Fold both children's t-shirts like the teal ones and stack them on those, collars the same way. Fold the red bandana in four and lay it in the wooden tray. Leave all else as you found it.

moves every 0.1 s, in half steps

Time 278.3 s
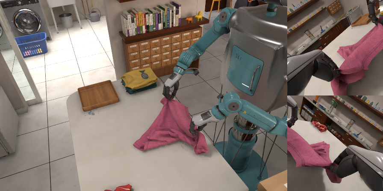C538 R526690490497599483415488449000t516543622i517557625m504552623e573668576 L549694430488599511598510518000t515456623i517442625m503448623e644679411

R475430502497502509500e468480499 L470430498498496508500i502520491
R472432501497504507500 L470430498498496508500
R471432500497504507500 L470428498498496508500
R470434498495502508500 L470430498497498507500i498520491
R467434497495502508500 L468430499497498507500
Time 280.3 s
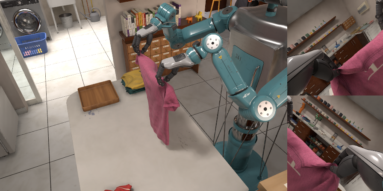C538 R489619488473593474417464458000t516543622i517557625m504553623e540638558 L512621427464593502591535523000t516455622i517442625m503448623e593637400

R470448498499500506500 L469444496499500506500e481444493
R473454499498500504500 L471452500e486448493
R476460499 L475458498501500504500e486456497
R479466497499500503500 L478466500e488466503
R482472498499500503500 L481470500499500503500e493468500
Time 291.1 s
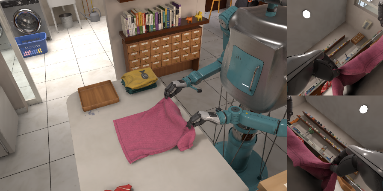C538 R523703506433562459446422469000t518545622i520556626m505551624e627678570 L545703445423562487561578513000t516455622i517442625m503448623e656680412

hold
R501502497 L498502501499498498500
R500506493502502499500 L496506505
R500510488503504501500 L493510507496496498500
R498512487504504499500 L491512508495496496500
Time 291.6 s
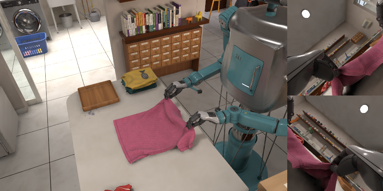C538 R523704505433563461445422469000t518545622i520556626m505551624e628679567 L545705446424563485562578513000t516455622i517442625m503448623e655681414

R497514485504504499500 L489514509497496495500
R495516484505504497500 L487516509499496496500
R492518484504502495500 L484516505498496494500
R490518485504502495500 L483516504500496493500
R488518486504502495500 L481516503500498493500
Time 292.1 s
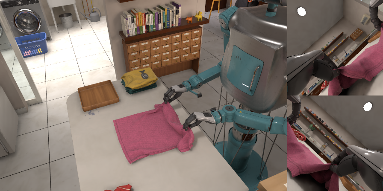C538 R521709501433566465443425468000t518545622i520556626m505551624e627681561 L541709448428566481565575514000t516455622i517443625m503448623e651682419

R488518489505502492500 L482518502500498493500
R488516489506502491500 L484518501501498490500
R489518490506502491500 L486518500502498489500
R492518491506502491500 L487518502502498489500
R493518493505502490500 L490520499502498489500
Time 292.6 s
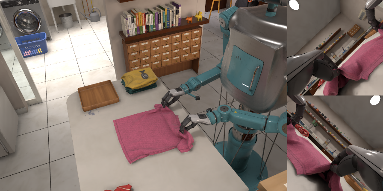C538 R518714498438572470437431465000t518545622i520556626m505551624e624682557 L537714448434572481571569516000t516455622i517442625m503448623e647682422

R494520494505502490500m500493496 L490518499502498489500
R492518495505502490500 L493518500504498488500
R493516497505502490500 L493516500504500488500
R497514499505500490500 L497514499502500489500
R503510505505500490500 L506510498502500489500
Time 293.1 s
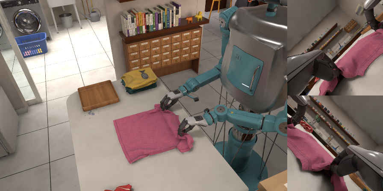C538 R517719497444579474430439463000t518545622i520556626m504551624e621683556 L536719448442579482577561518000t516455622i517442625m503448623e645682423

R509506511503500491500 L515508497503500491500
R516506518503500493500 L524506496503500493500
R520504523501500494500 L529504493
R522502526 L532502494501500497500
R521500525 L533500495
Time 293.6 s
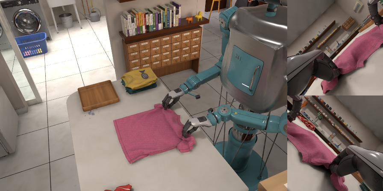C538 R521720502449583476427444462000t518545622i520556626m504551624e623681561 L542720447446583484580556519000t516455622i517442625m503448623e649682421

R520500523 L532500494e525496486
R519500521 L528500496e520496487
R514500517 L522502497
R510502512 L516502499
hold
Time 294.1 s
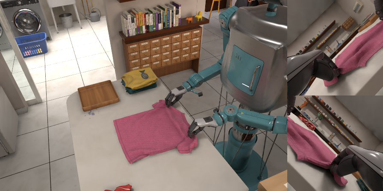C538 R525720507449583476427444462000t518545622i520556626m504551624e627679566 L549720446447583484581556519000t516455622i517442625m503448623e655682419

hold
hold
hold
hold
R502500503503500493500 L504500499503500493500
R503500505507498486500e481498529 L506500498505500485500
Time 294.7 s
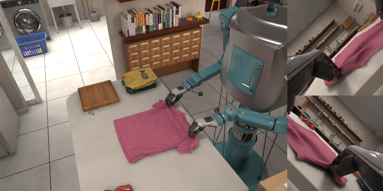C538 R526720508452585477425447461000t518545622i520556626m504551624e627679566 L549720446449585485582553520000t516455622i517443625m503448623e655682419

R504498507511496481500 L507500500506502480500
R504500507512496478500 L506498501508504476500
R505500504511496476500 L504498499507506474500
R504500502510496479500 L504500499505506478500
R501498502506496487500
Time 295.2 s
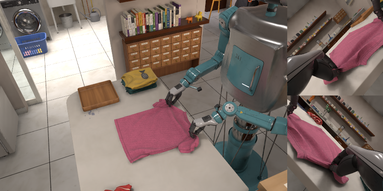C538 R528720509469594485419465454000t518545622i520556626m504551624e618679574 L551720446466594491592535519000t516455622i517442625m503448623e652681415

L501500502502502496500
R500500500
hold
hold
L501500497
hold
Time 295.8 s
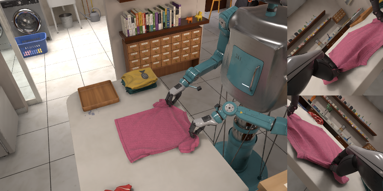C538 R528720509470594484418466453000t518545622i520556626m504551624e617678575 L551720446467594492592534519000t517455622i517442625m503448623e651681414

Lt502478489
R501500502502500499500t500515493i500484493m500497498 L500500500501500497500t501485493i503516494m501503499
R501500502502500496500t498502499i500493497m500502500 L502500499501500494500t499499499i504508498m501497501
R501500502505498492500t497489502i500504499m500509501 L502500499502502492500t498512502i503498500m501491502
R502500503505496490500t496491502i500501499m500506501 L503500498502502489500t497510502i502499500m500494502
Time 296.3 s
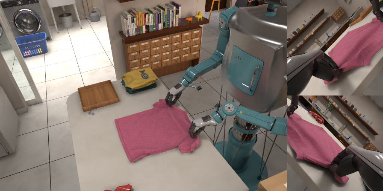C538 R528720509473595486418469452000t518542623i521557625m504555624e615678576 L552720446470595493593531519000t517458623i520443625m504445624e651680413

R503498505505496490500t497485502i500506500m500510501 L506498498501502487500t497515502i501493500m500490501
R505498504504496488500t499494501i500503501m500504501 L507498500503504486500t499506500i501497500m500497500
R505500504504496488500t500492500i500507500m500507500 L506500498504506488500t500507500i500493500m500494500
R506500506507496488500t500499500i500502500m500501500 L506500498504506488500t501501500i500498500m500499500
R504500507505494490500t500494500i500507500m500506500 L509500499502504489500t500506500i500493500m500494500
